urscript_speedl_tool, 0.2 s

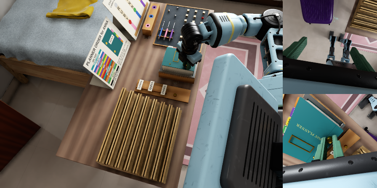R 131 922 592, 0 100 -2, 56 -2 -83, 15. L -34 648 -67, 0 100 0, 28 0 96, 110. Base. Camera 1036, -8 89 44, 100 9 0

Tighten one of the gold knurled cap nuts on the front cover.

speedl(in_tool([0.000, 0.000, 0.000, 0.02, 0.00, 0.01]), a=5) # right
rq_move(227) # right
speedl(in_tool([0.000, 0.000, 0.000, 0.00, 0.00, 0.00]), a=5) # left
rq_move(0) # left
set_base([0.000, 0.000, 0.00])
